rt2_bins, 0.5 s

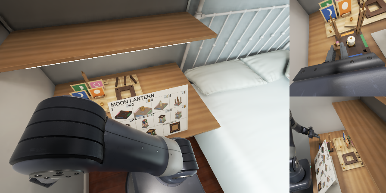R 311 410 152, 80 -3 -60, -4 -100 0, 17. Base. Camera 11 134 735, 58 -17 -80, -28 -96 0

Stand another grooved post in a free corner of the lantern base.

0 129 128 122 128 128 128 254 128 128 128
